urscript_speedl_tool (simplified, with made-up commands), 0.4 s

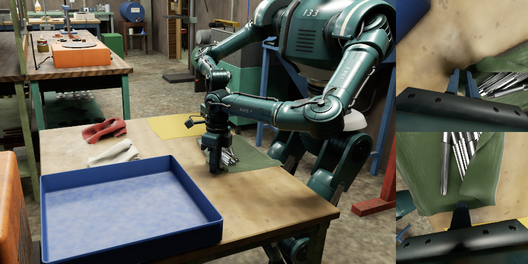R 74 494 1213, 0 100 0, -92 0 -40, 0. L 60 504 980, -1 100 1, 46 0 89, 15. Base. Camera 518, 1 37 93, 100 -2 0

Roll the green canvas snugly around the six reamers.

right: speedl(in_tool([0.000, 0.000, 0.000, 0.00, 0.00, 0.00]), a=5)
right: rq_move(255)
left: speedl(in_tool([-0.001, 0.001, 0.000, 0.01, 0.00, 0.01]), a=5)
left: rq_move(233)
set_base([0.000, 0.000, 0.000])
